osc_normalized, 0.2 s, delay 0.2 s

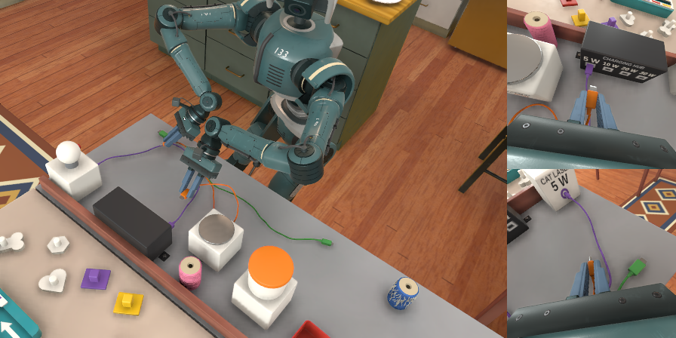R 457 -33 53, 70 -10 -71, -14 -99 0, 11. L 498 235 106, 57 28 -77, 44 -90 0, 18. Base. Camera 810 987 1097, -40 -56 -73, -87 47 12

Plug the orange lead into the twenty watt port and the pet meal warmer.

[0.000, 0.000, 0.000, 0.000, 0.000, 0.000, 0.99, 0.231, -0.103, -0.132, 0.000, 0.000, 0.000, 0.87, 0.000, 0.000, 0.000]
